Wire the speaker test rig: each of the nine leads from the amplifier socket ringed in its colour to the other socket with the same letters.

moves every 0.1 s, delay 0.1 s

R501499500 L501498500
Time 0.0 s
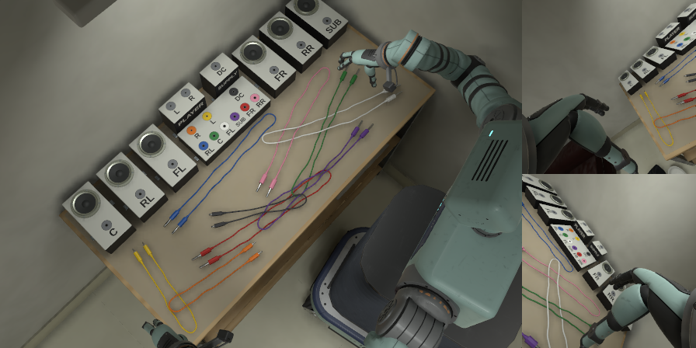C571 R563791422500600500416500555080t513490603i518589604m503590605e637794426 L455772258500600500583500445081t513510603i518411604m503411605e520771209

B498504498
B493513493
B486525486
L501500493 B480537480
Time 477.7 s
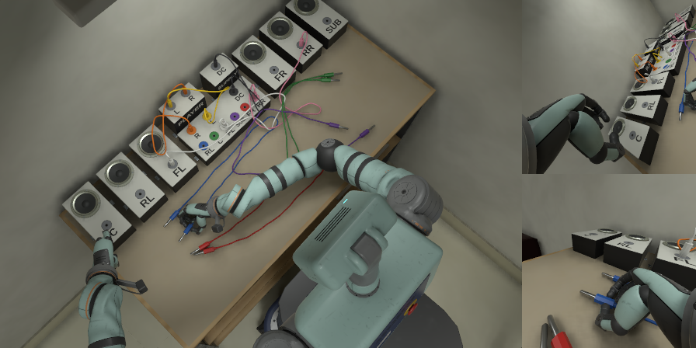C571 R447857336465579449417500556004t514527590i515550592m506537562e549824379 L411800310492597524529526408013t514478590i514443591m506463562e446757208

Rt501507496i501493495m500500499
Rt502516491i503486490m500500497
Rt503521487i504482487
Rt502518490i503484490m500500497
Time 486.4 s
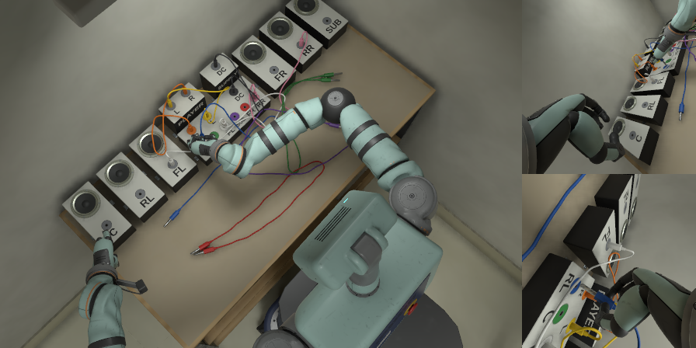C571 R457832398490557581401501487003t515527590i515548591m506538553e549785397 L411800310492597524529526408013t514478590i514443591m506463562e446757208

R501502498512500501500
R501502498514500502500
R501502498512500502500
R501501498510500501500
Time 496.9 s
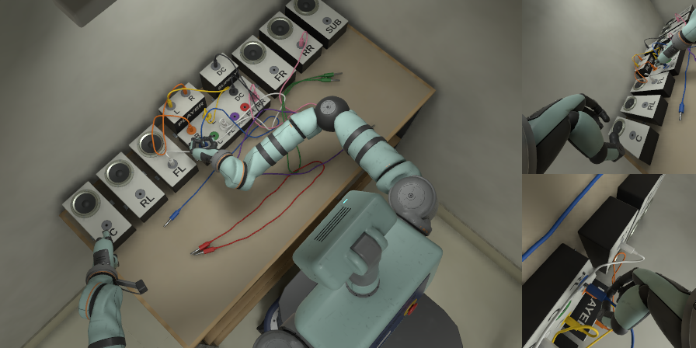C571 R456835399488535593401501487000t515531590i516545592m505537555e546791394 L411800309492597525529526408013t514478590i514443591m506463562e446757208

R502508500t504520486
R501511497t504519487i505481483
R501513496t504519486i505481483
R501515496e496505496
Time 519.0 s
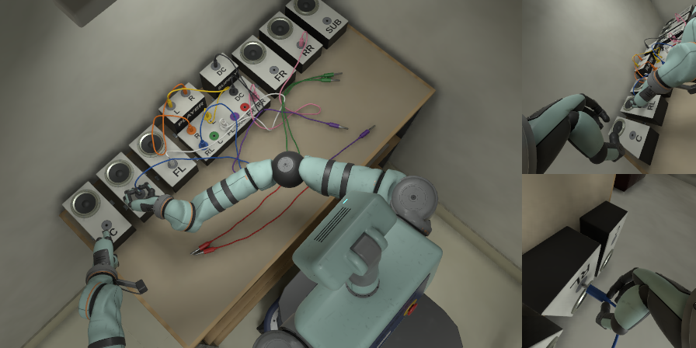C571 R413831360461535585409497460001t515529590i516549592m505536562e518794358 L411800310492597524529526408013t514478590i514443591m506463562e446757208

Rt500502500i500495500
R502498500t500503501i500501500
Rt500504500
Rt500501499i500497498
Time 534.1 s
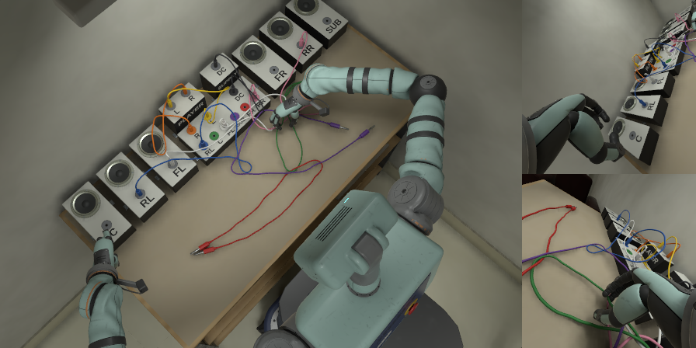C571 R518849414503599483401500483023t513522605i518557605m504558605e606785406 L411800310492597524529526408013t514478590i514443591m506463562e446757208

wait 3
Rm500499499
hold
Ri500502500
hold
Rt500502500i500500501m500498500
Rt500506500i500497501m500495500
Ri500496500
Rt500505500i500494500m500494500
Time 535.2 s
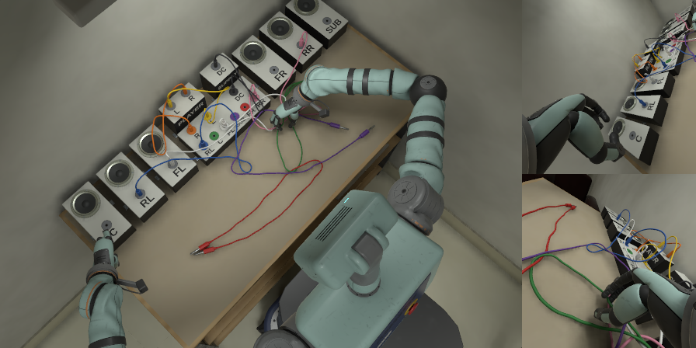C571 R518850413502599483401500484017t513525605i518554606m503555606e606786406 L411800310492597524529526408013t514478590i514443591m506463562e446757208

Rt500505500i500494500m500494500
Rt500505500i500495500m500494500
Rt500505500i500494500m500494500
Rt500505500i500494500m500494500
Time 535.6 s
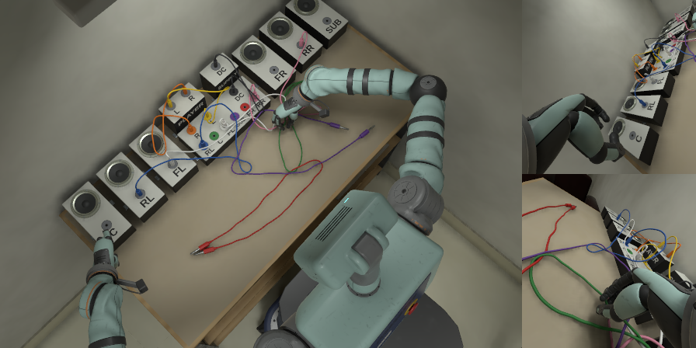C571 R518850413502599483401500484004t513531605i518547606m503548606e606786406 L411800310492597524529526408013t514478590i514443591m506463562e446757208

Rt500505499i500494499m500494499
Rt500506500i500494498m500493499
Rm500493499
Rt500506499
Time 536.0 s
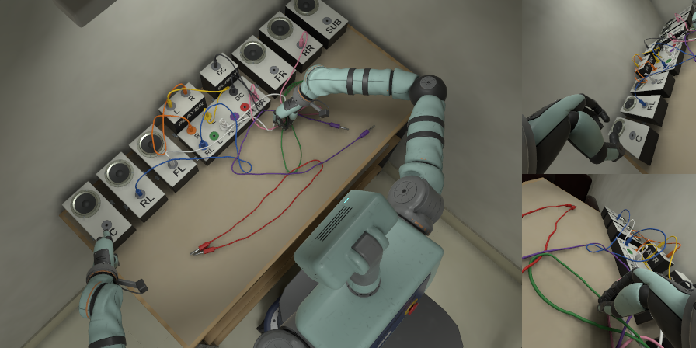C571 R518850413502599483401500484000t513534605i518541605m503543606e606786406 L411800310492597524529526408013t514478590i514443591m506463562e446757208

Rt501507498i499498500m501496498
Rt501513495i499495498m501495496
Rt502518493i498492497m501493496
Rt502518493i499492496
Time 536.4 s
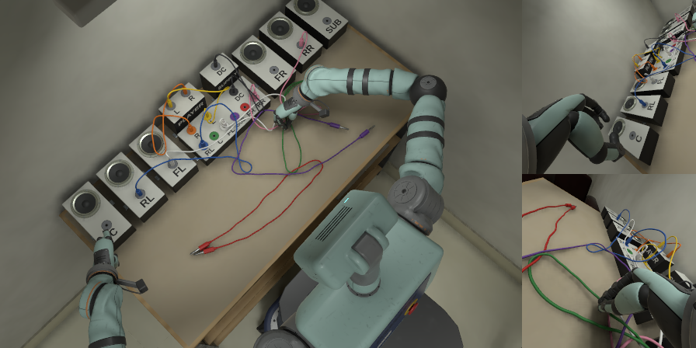C571 R518850413502599483401500484000t512535605i518540605m503543606e606786406 L411800310492597524529526408013t514478590i514443591m506463562e446757208

hold
Rt503517494
R500499497i499493497
R499499495
R497498490499500500500
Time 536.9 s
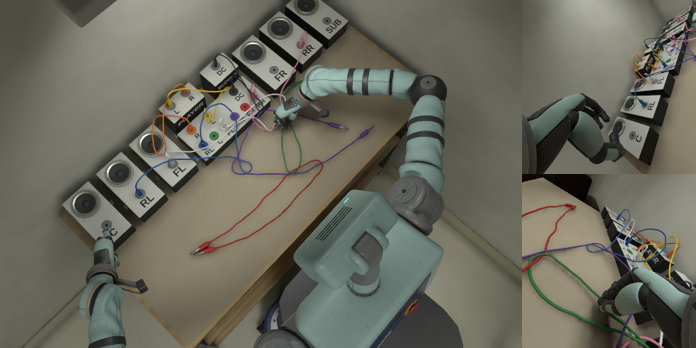C571 R518850413502599483401500484000t511535605i518539604m502543606e606786406 L411800310492597524529526408013t514478590i514443591m506463562e446757208

R495497485
R493496481499501500500
R493496479499501500500
R493497479498501500500
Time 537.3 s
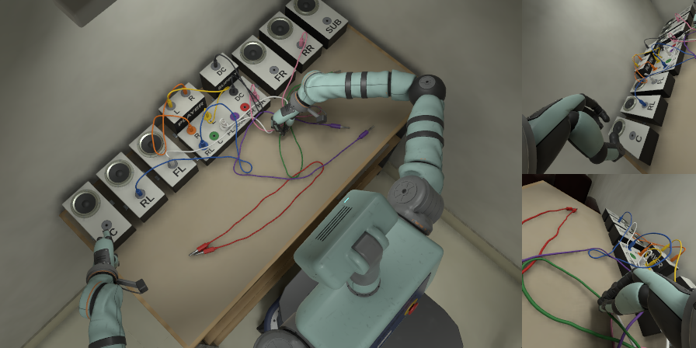C571 R515849407502598482401500484000t511535605i518539604m502543606e605785406 L411800310492597524529526408013t514478590i514443591m506463562e446757208

R492497480
R492497480499501500500
R493497479499501500500
R493496480499501500500
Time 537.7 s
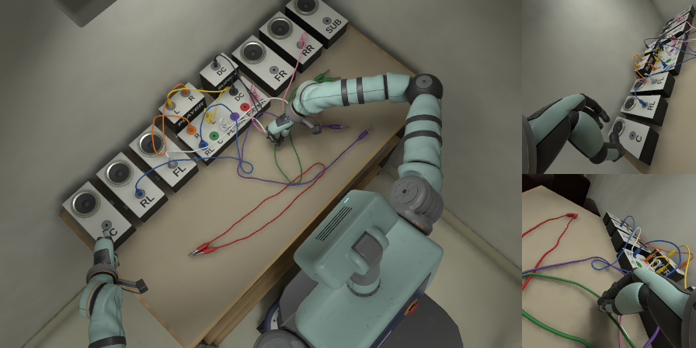C571 R512849398502598480401500486000t511535605i518539604m502543606e603785406 L411800310492597524529526408013t514478590i514443591m506463562e446757208

R493496481498501500500
R495497484
R497498489
R499498494
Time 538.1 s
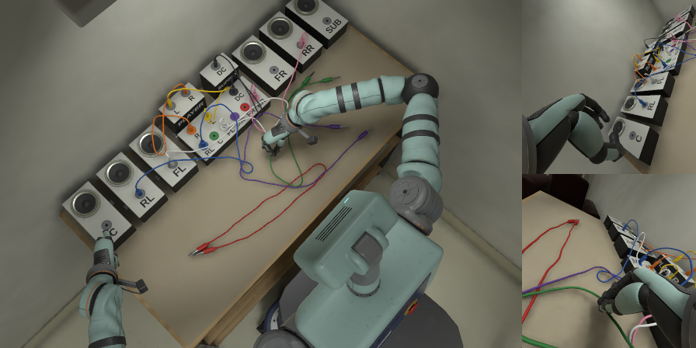C571 R509848390502598478401500487000t511535605i518539604m502543606e601785407 L411800310492597524529526408013t514478590i514443591m506463562e446757208

hold
hold
R500499499
R499498496e495498501
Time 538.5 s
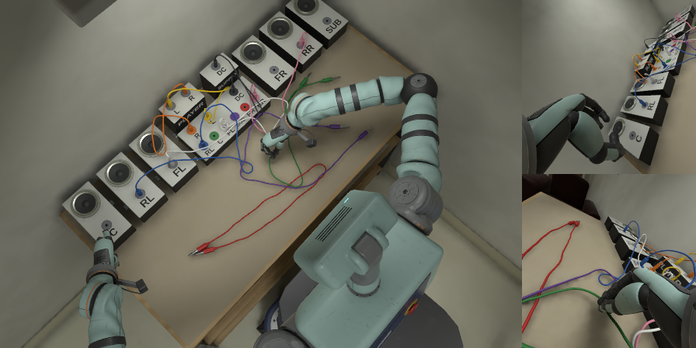C571 R508847389502598478401499487000t511535605i518539604m502543606e600785407 L411800310492597524529526408013t514478590i514443591m506463562e446757208

R497498492499500500500
R494497486499501500500
R491496480499501500500
R489497476498501499500
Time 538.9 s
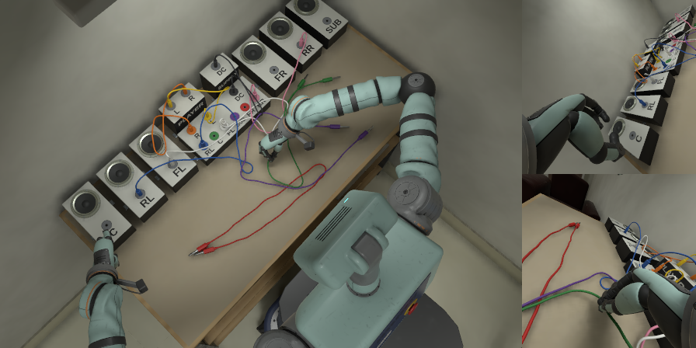C571 R506847386502597477401499487000t511535605i518539604m502543606e598785407 L411800310492597524529526408013t514478590i514443591m506463562e446757208

R488497476
R488496475499501500500
R488496475498501500500
R489496475498501500500
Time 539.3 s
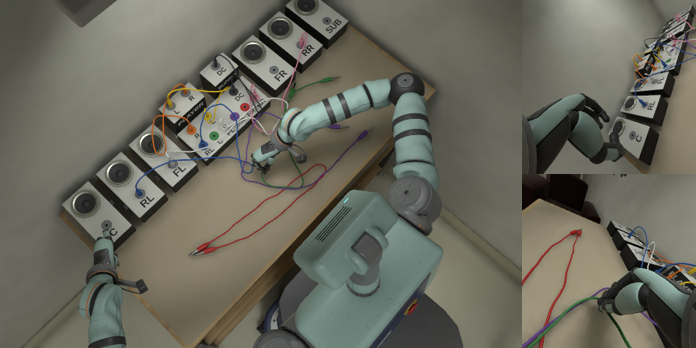C571 R501846375503597475401500489000t511535605i518539604m502543606e592786408 L411800310492597524529526408013t514478590i514443591m506463562e446757208

R489496475498501501500
R488497475498501501500
R488498475499501500500
R488499476499501500500
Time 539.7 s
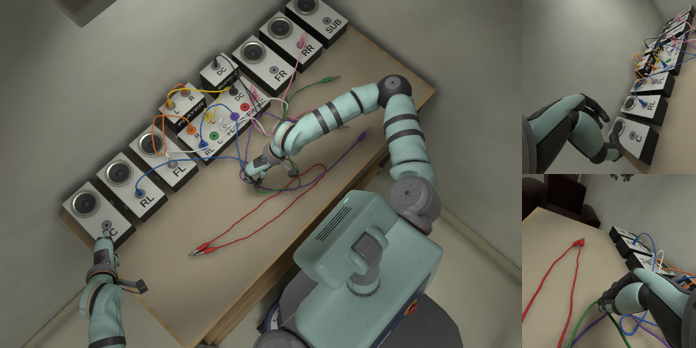C571 R495845364502596472400500490000t511535605i518539604m502543606e584789407 L411800310492597524529526408013t514478590i514443591m506463562e446757208

R489500476498501500500
R489501475498501500500
R489501475499501500500
R488502476498501500500
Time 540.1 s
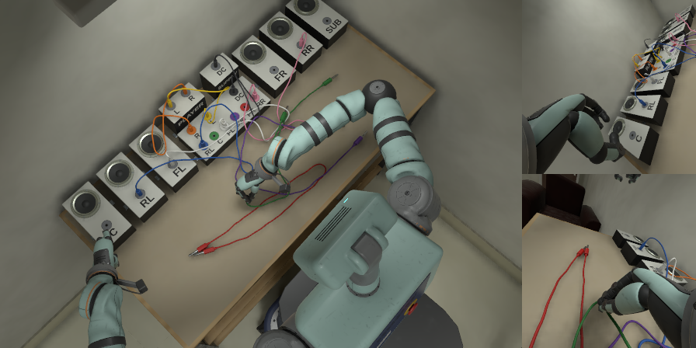C571 R490846353503595470400500492000t511535605i518539604m502543606e575792406 L411800310492597524529526408013t514478590i514443591m506463562e446757208

R488502476498501500500
R489502476498502501500
R490502476
R490502477499501500500
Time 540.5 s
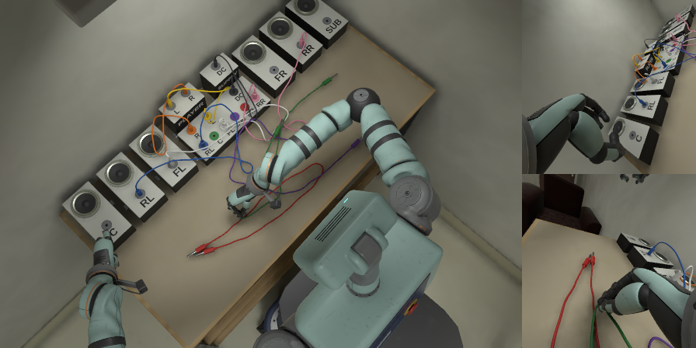C571 R484847343502595467400500494000t511535605i518539604m502543606e566797402 L411800310492597524529526408013t514478590i514443591m506463562e446757208

R490501479499501500500
R493500484
R497500490499500500500
R499499495
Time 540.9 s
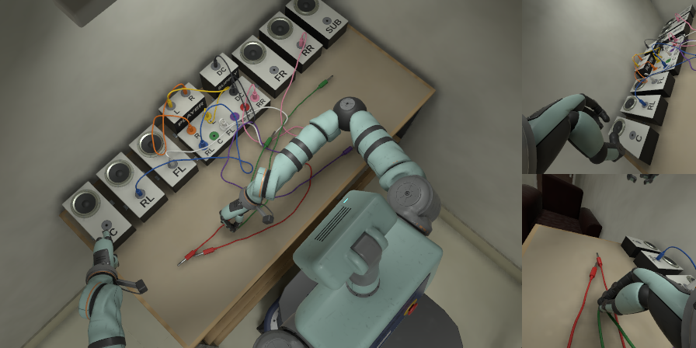C571 R480848334502594466400500495000t511535605i518539604m502543606e558801398 L411800310492597524529526408013t514478590i514443591m506463562e446757208

hold
hold
hold
hold
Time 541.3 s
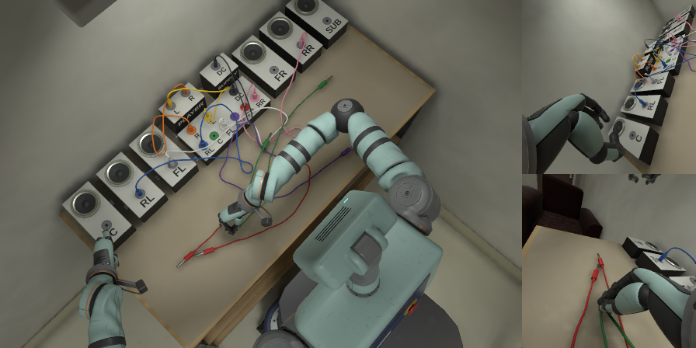C571 R479849332502594466400500495000t511535605i518539604m502543606e557801398 L411800310492597524529526408013t514478590i514443591m506463562e446757208

hold
R502499501
hold
hold
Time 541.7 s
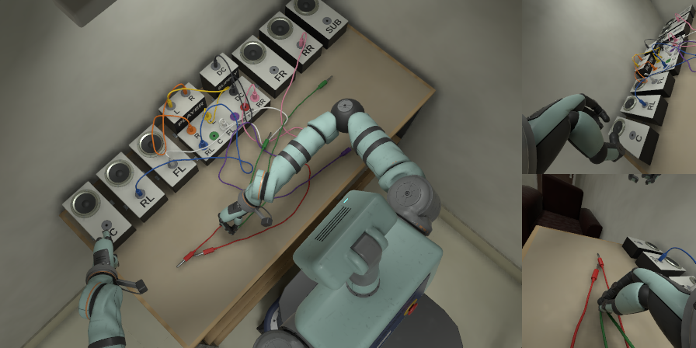C571 R479849333502594466400500495000t511535605i518539604m502543606e557801398 L411800310492597524529526408013t514478590i514443591m506463562e446757208

hold
hold
R502494499
R502489499
